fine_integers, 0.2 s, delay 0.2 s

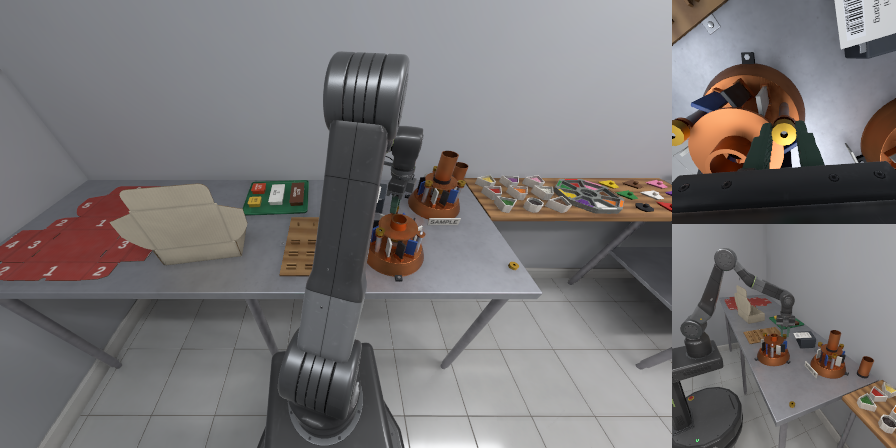R 530 -268 142, 0 0 -100, 85 -53 0, 26. Base. Head -6 42. Camera -85 -10 646, 74 -7 -67, -10 -99 0
52967,-26818,14190,27469,15240,23,2550,0,0,0,-1012,7376

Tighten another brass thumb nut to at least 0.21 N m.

52907,-26796,14086,31398,949,-2,2352,-2,2,-1,-1019,7378
